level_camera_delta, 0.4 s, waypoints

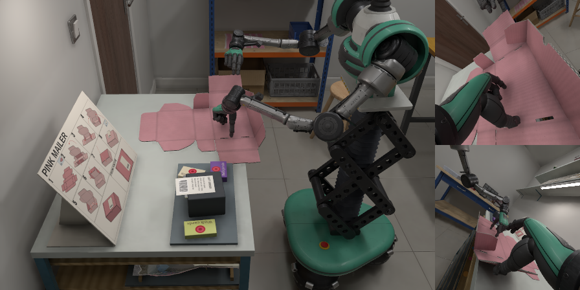R 82 789 1613, -7 77 -64, -11 -64 -76, 90, tips 15 -6 124, 24 98 125, 7 98 125, -10 41 66, -21 39 59. L 39 885 1344, -1 100 0, 31 0 -95, 50, tips 16 -3 124, 13 -92 125, 6 -44 73, -10 -40 65, -21 -39 59. Base. Camera 901, 0 58 81, 100 0 0

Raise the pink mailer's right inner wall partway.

R500460451499500500496t499503501i500500500m500500500r500500500l500500501 L503522497497500497503t499502500i503499501m500500500r500500500l500500500 B500500500
